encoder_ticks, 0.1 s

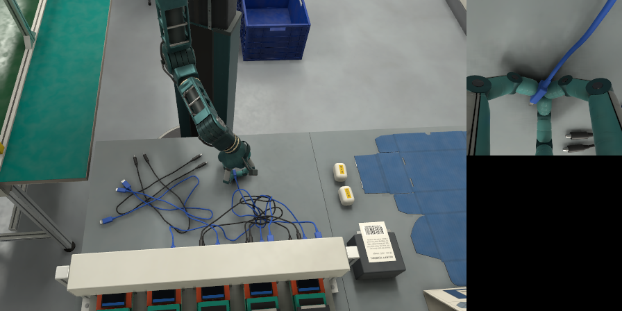R joints -44 -4 95 36 -75 99, 273 262 2, 13 3 -99, 46 -89 3, 5, tips 0 -17 137, 6 4 136, -7 4 136. Torso joints 752. Base. Camera 838 427 1086, -50 -15 -85, -35 94 4
1543,2003,3128,2454,1197,3178,5,0,-17,137,6,4,136,-7,4,136,752,0,0,2048

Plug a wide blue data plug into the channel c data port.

1542,2002,3127,2454,1198,3177,0,0,-16,137,5,4,136,-6,4,136,751,0,0,2048
